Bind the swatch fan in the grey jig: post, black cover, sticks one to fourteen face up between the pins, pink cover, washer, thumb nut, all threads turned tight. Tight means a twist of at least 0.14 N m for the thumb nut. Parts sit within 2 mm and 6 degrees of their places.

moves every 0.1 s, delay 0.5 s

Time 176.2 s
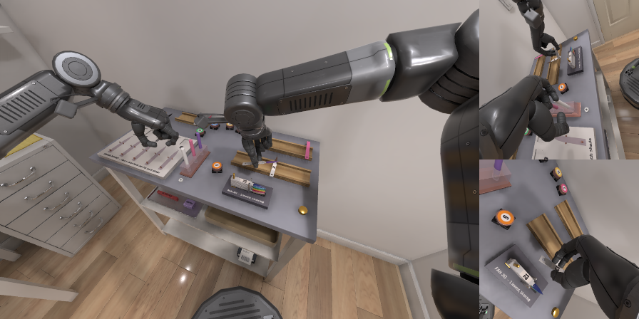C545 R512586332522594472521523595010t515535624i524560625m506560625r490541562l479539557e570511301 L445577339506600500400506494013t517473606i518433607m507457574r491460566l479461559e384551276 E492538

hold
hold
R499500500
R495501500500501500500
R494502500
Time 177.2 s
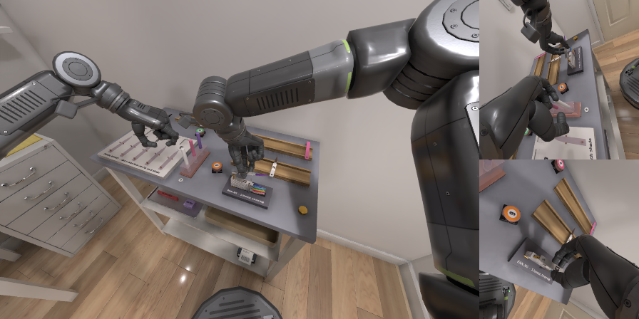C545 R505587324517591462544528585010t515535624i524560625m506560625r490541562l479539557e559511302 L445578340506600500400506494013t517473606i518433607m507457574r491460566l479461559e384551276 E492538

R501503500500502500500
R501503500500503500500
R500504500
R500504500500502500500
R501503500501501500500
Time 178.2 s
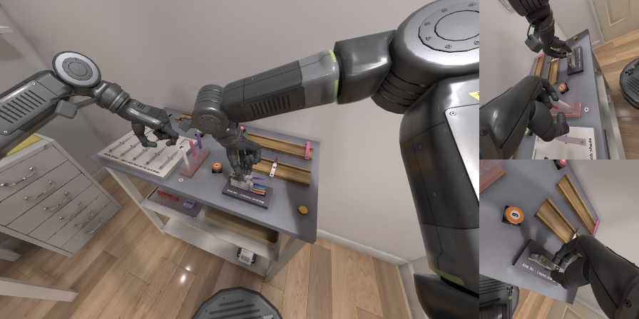C545 R504591325515591461548528583010t515535624i524560625m506560625r490541562l479539557e557513304 L445578339506600500400506494013t517473606i518433607m507457574r491460566l479461559e384551276 E492538

R505504496511497511500e519495494
R503503497508497509500
R502503498505497505500
R501502499504497503500
R501502499505497500500
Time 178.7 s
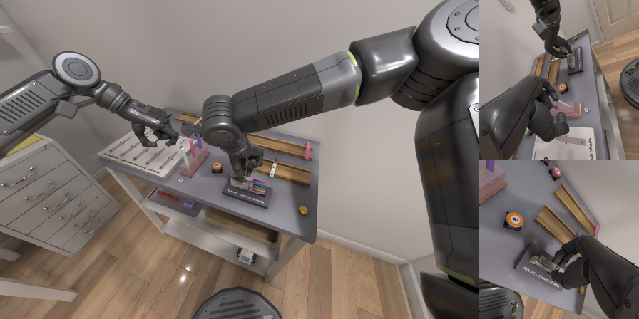C545 R504593324506597478541517589010t515535624i524560625m506560625r490541562l479539557e564511302 L445578339506600500400506494013t517473606i518433607m507457574r491460566l479461559e384551276 E492538

R501501498508497498500
R500502497510499497500
R500503496512501497500
R500503497509501497500
hold
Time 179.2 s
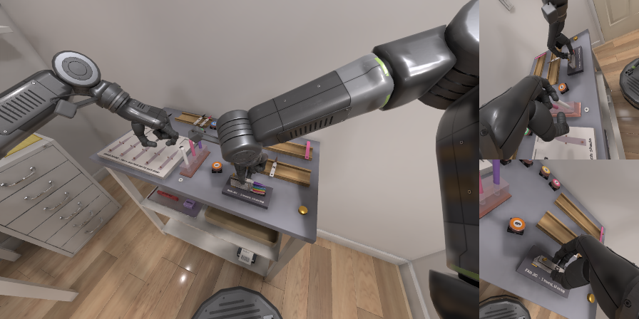C545 R505595324498599487536512592010t515535624i524560625m506560625r490541562l479539557e568510301 L445577339506600500400506494013t517473606i518433607m507457574r491460566l479461559e384551276 E492538

hold
hold
Rt500502500
Rt500501500i500499500m500499500
Rt500499500i500501500m500501500
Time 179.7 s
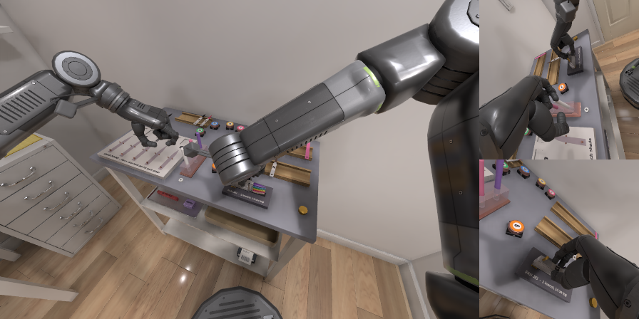C545 R505596324503600502535497594010t515535624i524560625m506560625r490541562l479539557e563508300 L445577339506600500400506494013t517473606i518433607m507457574r491460566l479461559e384551276 E492538

Rt500499500i500502500m500502500
Rt500498500i500503500m500503500
hold
Rt500498500i500501500r500500502l500500501
Rl500500502
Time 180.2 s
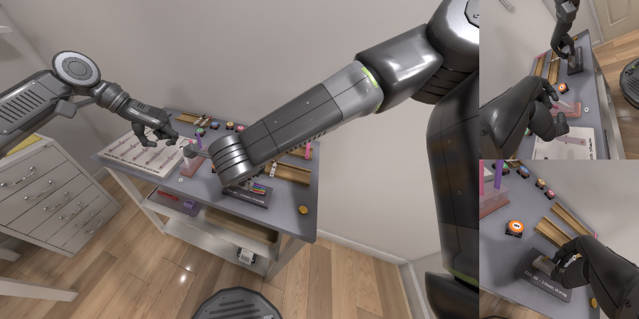C545 R505596324503600502535497593011t515534625i524560625m506560626r490541562l479539557e562508300 L445577339506600500400506494013t517473606i518433607m507457574r491460566l479461559e384551276 E492538

R501497500r500500502
R503492500500498500500r500500502
R505485502501494500500l501500501
R510481506500485501500r500499501
R515481510500477501500e544497488
R520486514500471501500e555503486
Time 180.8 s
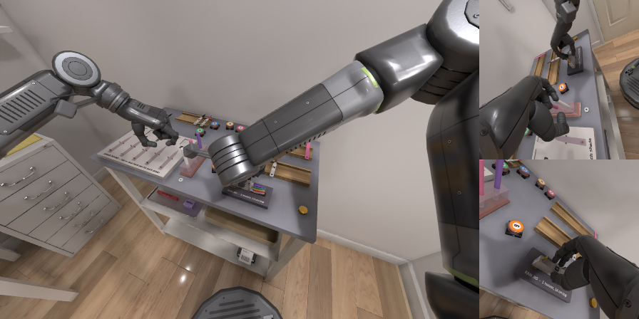C545 R505596324503600502535497593017t515531625i524563625m506563626r490541564l478539558e562508300 L445577339506600500400506494013t517473606i518433607m507457574r491460566l479461559e384551276 E492538

R521493515500469501500
R521501515500468501500
R521506516500467501500
R521510515501467500500e552536489
R522512515500467500500e548539488
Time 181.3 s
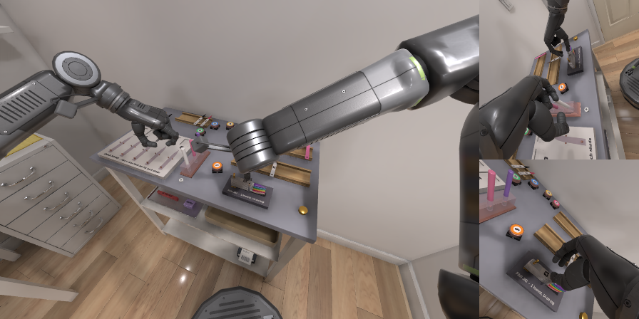C545 R508590327502600503515497599017t515531625i524563625m506563626r490540566l479539559e572507297 L445578340506600500400506494013t517473606i518433607m507457574r491460566l479461559e384551276 E492538

R521512515500468501500e542541488
R521512516500467501500e532533488
R521512515500468500500
R520511516501468500500e517526494
R519511515500469500500e513532499
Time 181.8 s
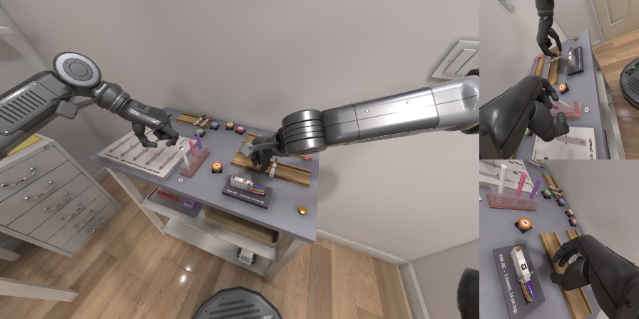C545 R518592335500600503463497593017t515531625i524563625m506563626r490540566l479539559e598516291 L445578340506600500400506494013t517473606i518433607m507457574r491460566l479461559e384551276 E492538

R518511514500470501500e508531502
R515508511500475501500
R510505507501482501500
hold
hold
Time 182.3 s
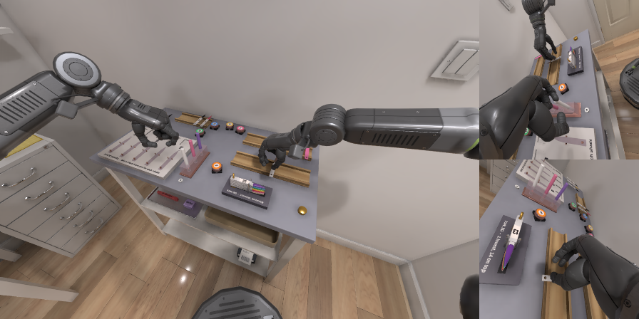C545 R527598342498600502422497563017t515531625i524563625m506563626r490540566l479539559e612531286 L445578340506600500400506494013t517473606i518433607m507457574r491460566l479461559e384551276 E492538

hold
hold
R500499499
R499499499
hold
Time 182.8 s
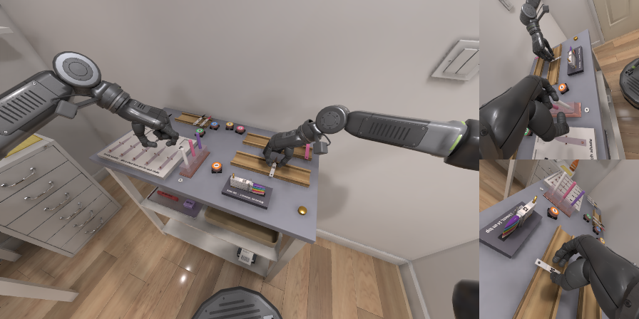C545 R533601346496600501407496537017t515531625i524563625m506563626r490540566l479539559e614541287 L445578340505600500400505494013t517473606i518433607m507457574r491460566l479461559e384551276 E492538

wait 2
R500504499500499499500
R500509499
R500512500
R500510500
R500507500
R500505499t500504500i500497500m500497500
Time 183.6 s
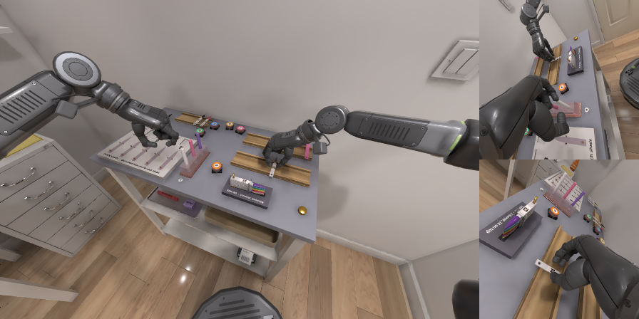C545 R532601346496600501407496536017t515531625i524563625m506563626r490540566l479539559e614541287 L445578340505600500400505494013t517473606i518433607m507457574r491460566l479461559e384551276 E492538

Rt500506500i500495500m500494500
Rt500506500i500495500
Rt500501500m500499500
Rt501504498i499499499m500499498r500500499l500500499
Rr500501498l500500498
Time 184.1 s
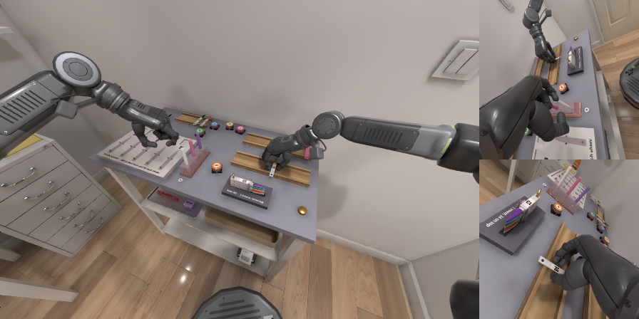C545 R532606346497600501407497536017t515531625i524563625m506563626r490540566l479539559e613543288 L445578340505600500400505494013t517473606i518433607m507457574r491460566l479461559e384551276 E492538

R500498499m500498499
R500494499r500501498
R500489499
R500484499
R499481499501501500500
